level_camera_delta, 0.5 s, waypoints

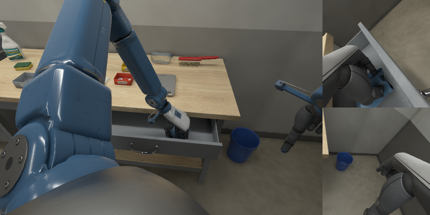R 456 459 374, 0 100 0, 79 0 62, 136, tips 21 -16 175, 30 148 177, 6 149 178, -18 150 173, -40 147 146. L 73 737 581, -9 99 6, -97 -10 20, 11, tips 22 -44 174, 23 -90 175, 9 -61 99, -14 -57 88, -30 -57 79. Camera 1497, 0 67 75, 100 0 0

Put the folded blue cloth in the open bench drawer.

R500500500 L500500500500500498528t499519503i498480503m500500506r499500505l500500505
